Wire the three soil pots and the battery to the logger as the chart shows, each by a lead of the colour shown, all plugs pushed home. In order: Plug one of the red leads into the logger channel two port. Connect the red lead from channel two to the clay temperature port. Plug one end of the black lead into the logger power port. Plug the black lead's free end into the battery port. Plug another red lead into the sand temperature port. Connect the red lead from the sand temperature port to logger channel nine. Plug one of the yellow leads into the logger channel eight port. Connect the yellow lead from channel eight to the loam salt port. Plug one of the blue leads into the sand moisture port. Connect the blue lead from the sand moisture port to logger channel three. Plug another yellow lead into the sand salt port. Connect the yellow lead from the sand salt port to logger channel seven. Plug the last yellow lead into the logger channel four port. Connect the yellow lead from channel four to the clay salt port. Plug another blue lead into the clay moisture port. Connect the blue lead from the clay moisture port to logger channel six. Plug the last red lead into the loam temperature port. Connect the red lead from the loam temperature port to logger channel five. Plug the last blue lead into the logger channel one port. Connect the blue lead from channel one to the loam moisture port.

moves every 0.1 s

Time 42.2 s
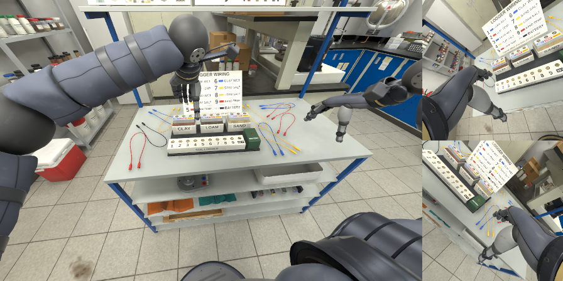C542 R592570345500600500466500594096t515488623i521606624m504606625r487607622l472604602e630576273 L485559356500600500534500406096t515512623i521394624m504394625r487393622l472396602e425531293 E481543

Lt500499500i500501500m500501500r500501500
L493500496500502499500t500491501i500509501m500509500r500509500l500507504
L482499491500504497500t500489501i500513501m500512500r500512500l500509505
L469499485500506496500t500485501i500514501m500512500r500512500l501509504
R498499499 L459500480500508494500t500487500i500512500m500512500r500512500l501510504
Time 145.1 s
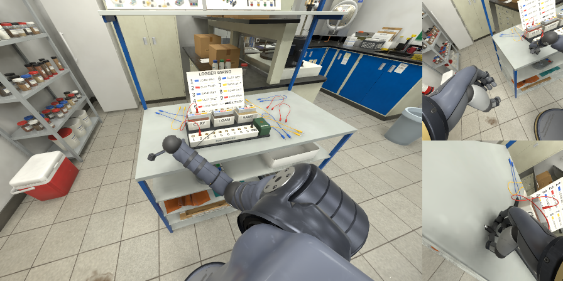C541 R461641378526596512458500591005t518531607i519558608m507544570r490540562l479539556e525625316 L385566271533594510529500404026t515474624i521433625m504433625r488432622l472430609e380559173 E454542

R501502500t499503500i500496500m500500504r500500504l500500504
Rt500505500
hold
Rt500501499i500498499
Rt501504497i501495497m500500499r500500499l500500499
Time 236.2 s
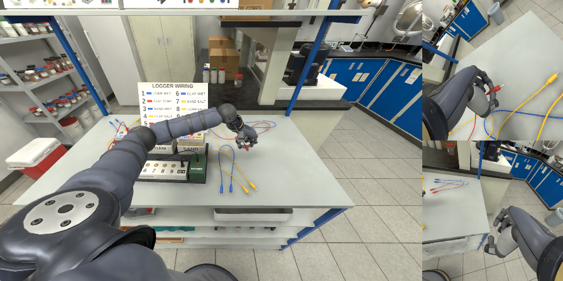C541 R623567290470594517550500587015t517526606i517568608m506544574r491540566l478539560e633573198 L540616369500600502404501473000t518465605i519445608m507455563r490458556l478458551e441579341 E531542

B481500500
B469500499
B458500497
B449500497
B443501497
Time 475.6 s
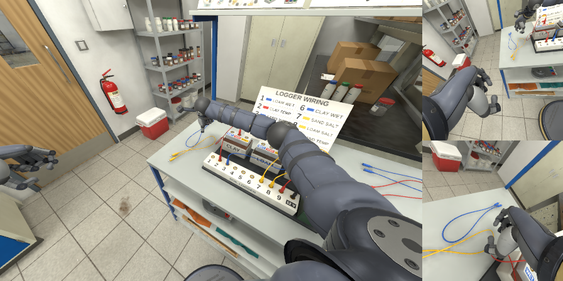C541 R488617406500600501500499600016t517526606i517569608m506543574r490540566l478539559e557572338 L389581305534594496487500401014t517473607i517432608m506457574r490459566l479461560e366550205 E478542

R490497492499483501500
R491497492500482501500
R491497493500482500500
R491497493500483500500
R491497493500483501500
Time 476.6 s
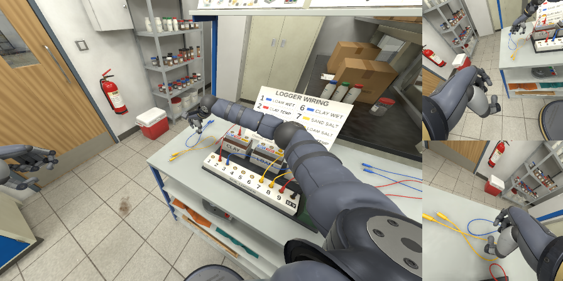C541 R478614398500600501437500577016t517526606i517569608m506543574r490540566l478539559e563572337 L389581305534594496487500401014t517473607i517432608m506457574r490459566l479461560e366550205 E478542

R492498494500482500500
R492498493499482501500
R491497492499483501500
R490497492500483500500
R489498491500482500500
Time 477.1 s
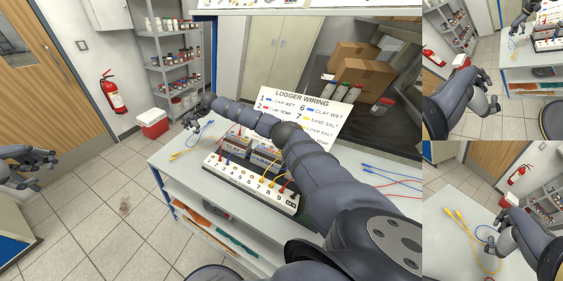C541 R473613394500600500414500551016t517526606i517569608m506543574r490540566l478539559e560572338 L389581305534594496487500401014t517473607i517432608m506457574r490459566l479461560e366550205 E478542

R487498490500482500500
R485498488500483500500
R479498483500483500500
R475497480500483500500
R474498479500486500500
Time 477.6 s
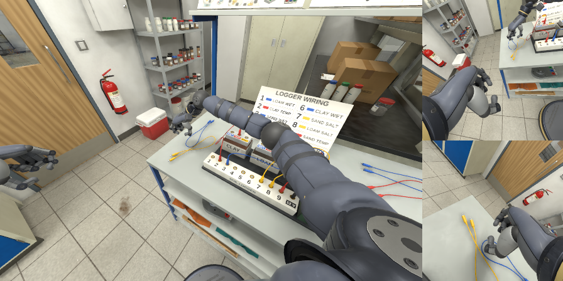C541 R464612386500600500403500523016t517526606i517569608m506543574r490540566l478539559e552572338 L389581305534594496487500401014t517473607i517432608m506457574r490459566l479461560e366550205 E478542

R476498481500491500500e484497501
R483499486500495500500
R491499492500497500500
R496500496
hold
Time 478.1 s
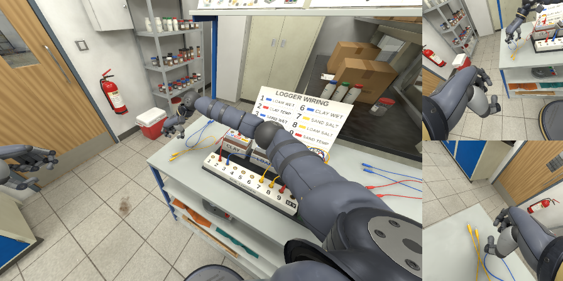C541 R456611379500600500401500513016t517526606i517569608m506543574r490540566l478539559e547572338 L389581305534594496487500401014t517473607i517432608m506457574r490459566l479461560e366550205 E478542

hold
R498509497500503501500
R495519493500506501500
R493528490500509500500
R491533490500511500500
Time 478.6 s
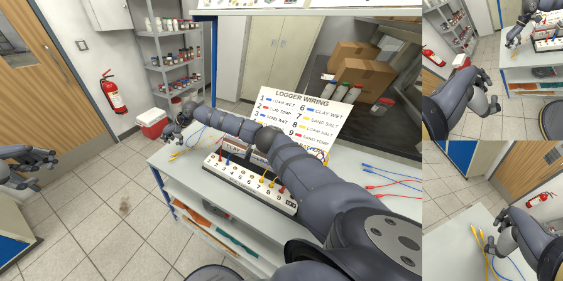C541 R453621376500600500403500524016t517526606i517569608m506543574r490540566l478539559e548576337 L389581305534594496487500401014t517473607i517432608m506457574r490459566l479461560e366550205 E478542

R492536490500510500500
R493536491500506500500
R495531493500503500500
R496525495500502501500e497509497
R498519498
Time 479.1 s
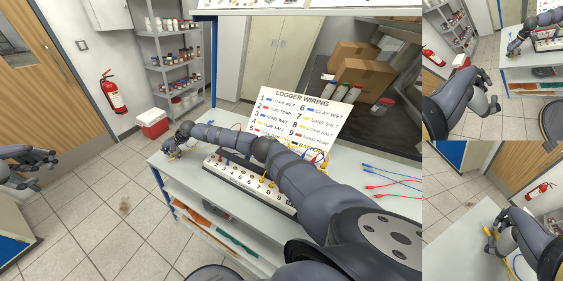C541 R450638372499600500405500532016t517526606i517569608m506543574r490540566l478539559e546584334 L389581305534594496487500401014t517473607i517432608m506457574r490459566l479461560e366550205 E478542

R500516499500500500500
R500513499
R500510500
R500506500
R501504500500501500500t500504500i500496500
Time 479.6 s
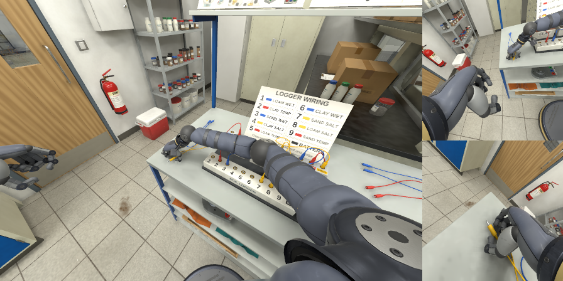C541 R450643372499600500405499532015t517526606i517568607m506543574r490540566l478539559e545586333 L389581305534594496487500401014t517473607i517432608m506457574r490459566l479461560e366550205 E478542

R501504500500507500500t500505500i500496501
R501504500500514500500i500496501
R502504500500517499500i500496501
R502504500500517499500i500496501
R502504500500517499500t500501501i500496501
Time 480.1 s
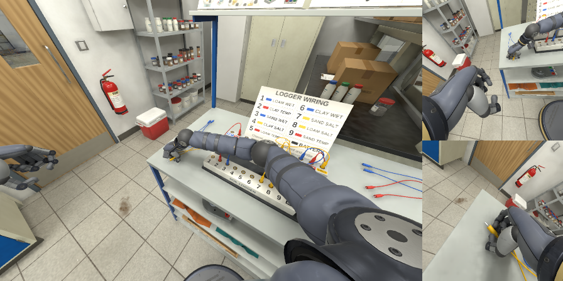C541 R450643373499600500417499556007t517531606i518561607m506543574r490540566l478539559e546587333 L389581305534594496487501401014t517473607i517432608m506457574r490459566l479461560e366550205 E478542

R503504500499517499500t500502501i500496501
R503504500499518499500t500503500i500496500
R502504500500517499500t501503500i501496501
R501504500500510500500t501499500i500500501
Rt501502499i500498499m500500499r500500499
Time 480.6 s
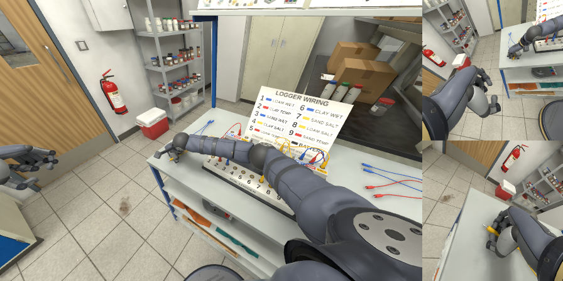C541 R450643373498600500434499575003t517533606i519557607m506543574r490540566l478539559e545589332 L389581305534594496487501401014t517473607i517432608m506457574r490459566l479461560e366550205 E478542

R501504500500501499500t501506497i501495497m500500497r500500497l501500497
Rt501509496i501493496
Rm500500497r500500497
Rt501508497i501492498m500500497r500500497l501501498
Rm500500497l501501498
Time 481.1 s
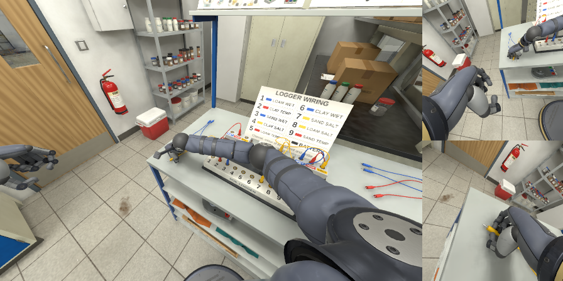C541 R450643373499600501434499575000t517535605i519556606m507544570r490540561l479540555e545590332 L389581305534594496487501401014t517473607i517432608m506457574r490459566l479461560e366550205 E478542

Rm500500497r500500497l500500498
Rt502510495i502491495m500500497r500500497l500500498
R502499499t502516491i503486491m500500497l500500498
R502494499t502517490i503485491m500500497r500501498l500501498
R501485502501499499500t503518490i503484490m500500497e501489505
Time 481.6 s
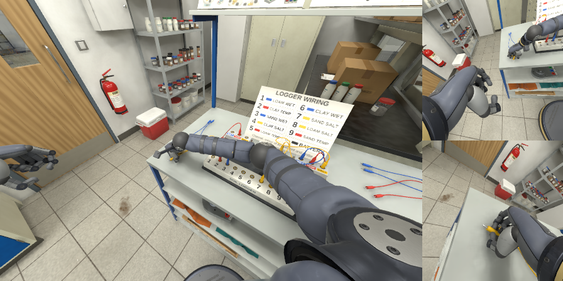C541 R451641372499600500434499575000t517536605i519556607m507544565r490541558l479540552e545589332 L389581305534594496487500401014t517473607i517432608m506457574r490459566l479461560e366550205 E478542

R502479503502497499500m500501498r499501499l500501499
R504479505505495498500t503517491m500501498r499501499l500501499
R507482508508494496500
R507486509508493496500
R506490508507493497500r500501499
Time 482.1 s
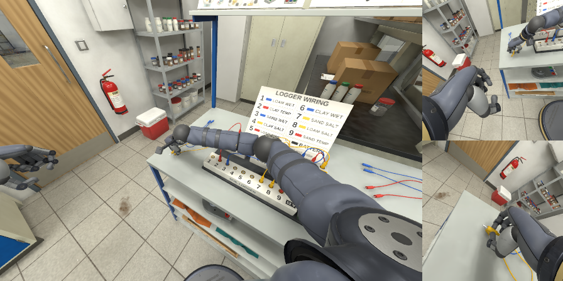C541 R454631377504599512426495568000t517536605i519556607m507545563r490542557l478542551e548583335 L389581305534594496487500401014t517473607i517432608m506457574r490459566l479461560e366550205 E478542

R504495504505496498500
R502498501
hold
hold
hold
B493500497
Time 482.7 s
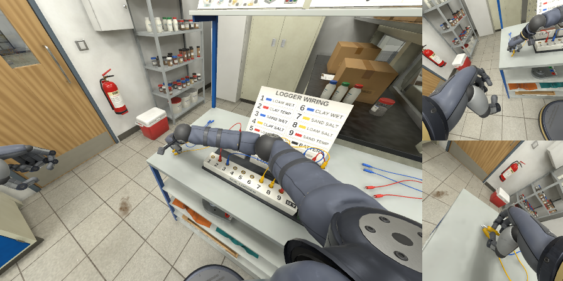C541 R454631377505599516425493566000t517536605i519556607m507545563r490542556l478542551e549582335 L389581305534594496487500401014t517473607i517432608m506457574r490459566l479461560e366550205 E478542

B481500492
B468500486
B457501481
B448501478
R502498499 B442501477
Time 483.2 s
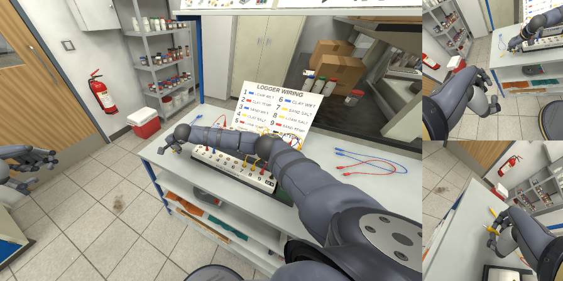C541 R454631377505599516425493566000t517536605i519556607m507545563r490542556l478542551e546582338 L389581305534594496487500401014t517473607i517432608m506457574r490459566l479461560e364550207 E478542

L500500500 B439501475
L500500500 B440502474
B443502475
B449501480
B457501485
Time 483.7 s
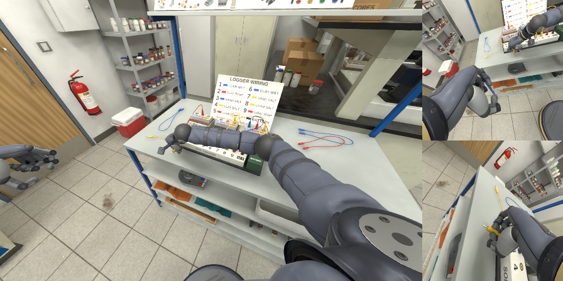C541 R454630378505599516425493566000t517536605i519556607m507545563r490542556l478542551e548582336 L389581305534594496487501401014t517473607i517432608m506457574r490459566l479461560e365550205 E478542

L497501501 B468501488
R498502502 B481500492
hold
hold
Rt503516491i504483488r500501500
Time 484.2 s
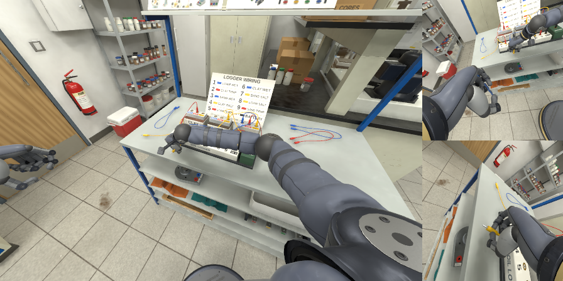C541 R454631377505599516425493566000t517536605i519556607m507545563r490542556l478542551e549582335 L389581305534594496487500401014t517473607i517432608m506457574r490459566l479461560e366550204 E478542

hold
R501498498
hold
hold
hold
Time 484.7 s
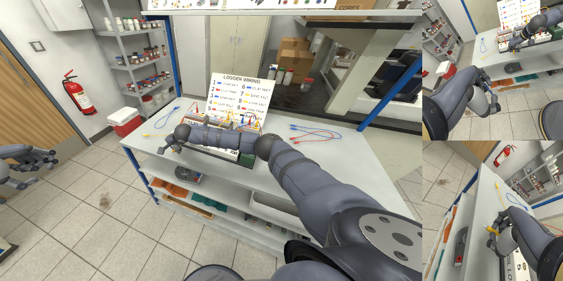C541 R454630378505599516425493566000t517536605i519556607m507545563r490543556l478542551e549582335 L389581305534594496487501401014t517473607i517432608m506457574r490459566l479461560e366550205 E478542

hold
L501500499
R501498500501499500500
R504495504503496499500 L500500500
R507492509506492499500
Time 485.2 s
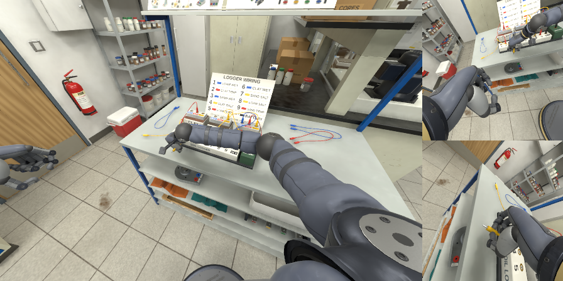C541 R455629379505598519422492562000t517536605i519556607m507545563r490543556l478542551e550582335 L389581305534594496487501401014t517473607i517432608m506457574r490459566l479461560e366550205 E478542

R509489512508489498500
R511487513510488497500
R511487512511488497500
R510489511512488497500
R509491510512488497500
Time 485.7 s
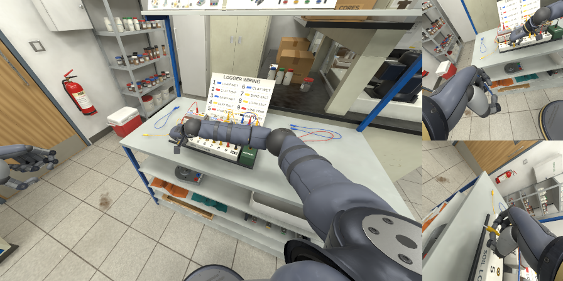C541 R460623386504592538411486543000t517536605i519556607m507545563r490543556l478542551e557578336 L389581305534594496487500401014t517473607i517432608m506457574r490459566l479461560e366550205 E478542

R508492510512488497500
R507493509512489496500
R507494508513490496500
R507495507513490496500
R507496507513490496500
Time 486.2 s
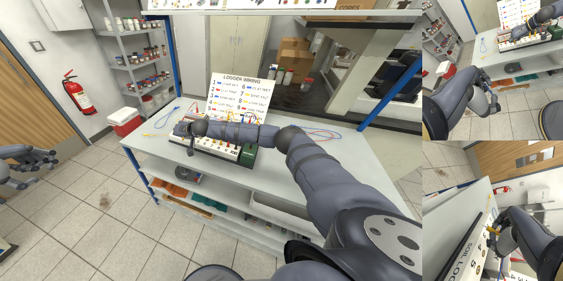C541 R464618392499579562402486517000t517536605i519556607m507545563r490543556l478542551e564575336 L389581305534594496487500401014t517473607i517432608m506457574r490459566l479461560e366550205 E478542

R507495507513490496500
R507496508513491495500
R507496509514491495500
R509496510514492495500
R512495513514492495500t503516492
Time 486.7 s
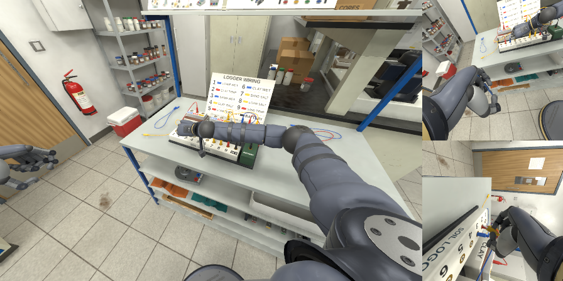C541 R468616397494562578400492499000t517536605i519556607m507545563r490543556l478542551e569574336 L389581305534594496487500401014t517473607i517432608m506457574r490459566l479461560e366550205 E478542

R513494517513492496500
R515493521511495497500e508491500
R515494520508497497500e505491501
R511495515505498498500
R506497509
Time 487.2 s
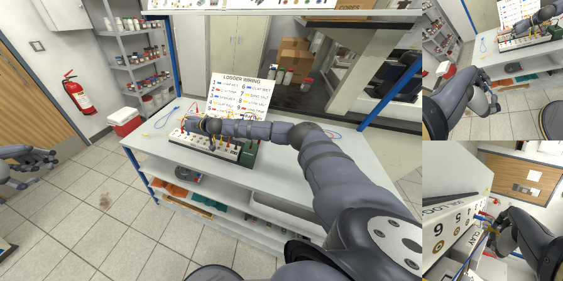C541 R475612408490547588401500489000t517536606i519556607m507545563r490543556l478542551e574571335 L389581305534594496487500401014t517473607i517432608m506457574r490459566l479461560e366550205 E478542

R502498503501499500500
hold
hold
R501508501504500500500
R501515502508500499500
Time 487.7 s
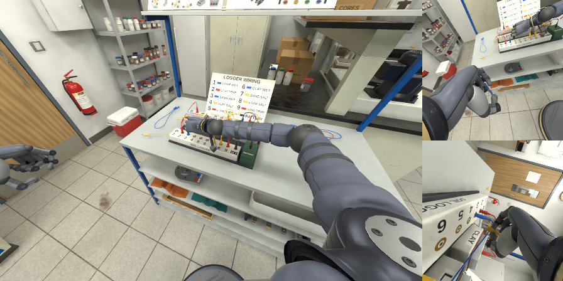C541 R476614409489543590401501488000t517536606i519556607m507545563r490543556l478542551e574573335 L389581305534594496487501401014t517473607i517432608m506457574r490459566l479461560e366550205 E478542

R500517502509500499500
R500514501508500500500
R501509500
hold
R500500500501500500500
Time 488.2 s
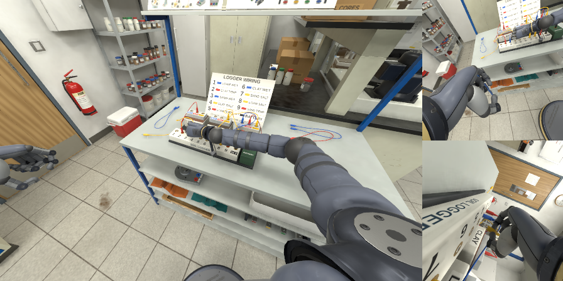C541 R476618409489535593401502488000t517536606i519556607m507545563r490543556l478542551e573583332 L389581305534594496487500401014t517473607i517432608m506457574r490459566l479461560e366550205 E478542

hold
hold
hold
R499502499
R499505499t503516493i504483487
R500505500
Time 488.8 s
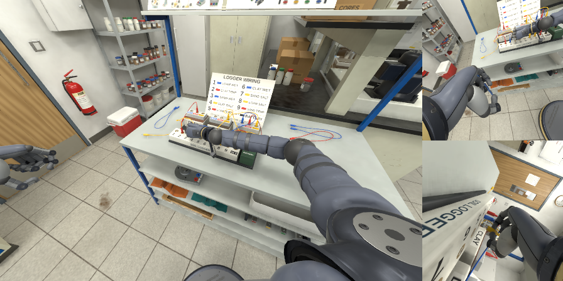C541 R475620409489534593401502488000t517536606i519556607m507545563r490543556l478542551e573584331 L389581305534594496487500401014t517473607i517432608m506457574r490459566l479461560e366550205 E478542

R500504500
R500503500
R500503500
R500503500
R500503499
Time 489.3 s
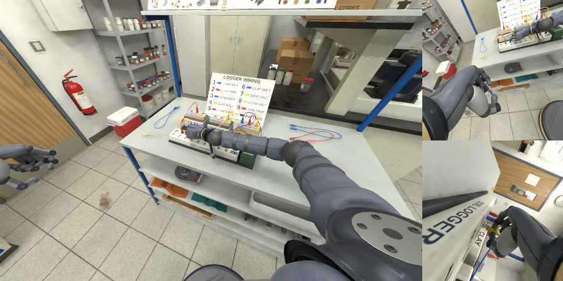C541 R475621409489534593401502488000t517535606i519556607m507545563r490543556l478542551e572586331 L389581305534594496487500401014t517473607i517432608m506457574r490459566l479461560e366550205 E478542

R501503498
R501503497
R501503496
R501504495
R501503496
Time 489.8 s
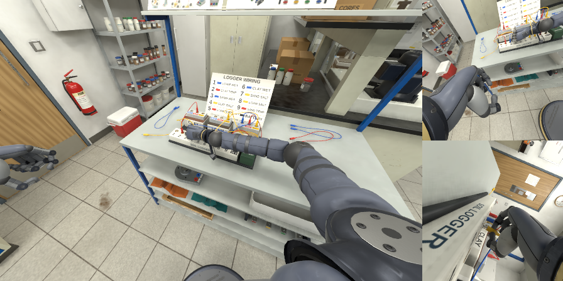C541 R475622408489534593401502488000t517535606i519556607m507545563r490543556l478542551e573587330 L389581305534594496487500401014t517473607i517432608m506457574r490459566l479461560e366550205 E478542

R501503496
R501503497
hold
hold
R502504498
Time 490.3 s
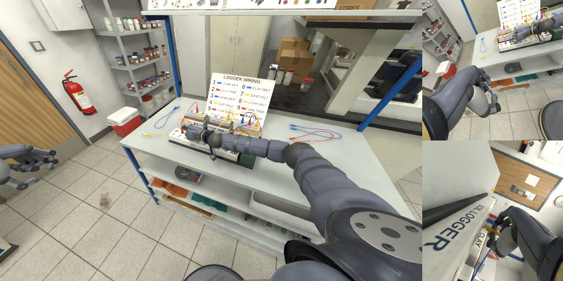C541 R475622407489534593401502488000t517536607i519556607m507545563r490543556l478542551e574587330 L389581305534594496487500401014t517473607i517432608m506457574r490459566l479461560e366550205 E478542

R503506498
R503509499
R502511499
R502510499
R503511500
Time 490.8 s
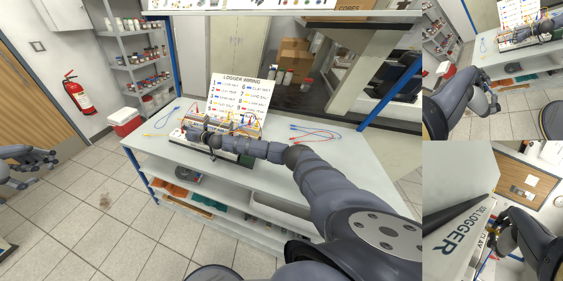C541 R475623407489533594401502488000t516536607i519556607m507545563r490543556l478542551e573589330 L389581305534594496487501401014t517473607i517432608m506457574r490459566l479461560e366550205 E478542

R502511501
R502511502
R504511501
R505511500 L500500502
R505512499
